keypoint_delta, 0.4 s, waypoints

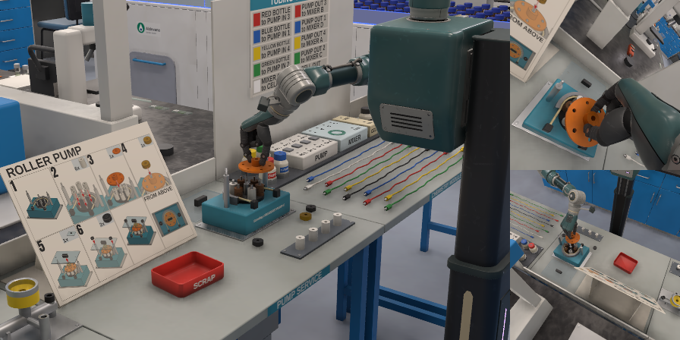R 1 599 1772, 1 100 0, -80 0 60, 11, tips 16 28 125, 15 64 125, 7 44 65, -10 41 58, -22 41 53. Base. Camera 768, 0 33 94, 100 0 0

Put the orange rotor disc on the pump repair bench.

R566536449493500506510500493t500508498i501492498m500500500r500501499l500500500 B500500500
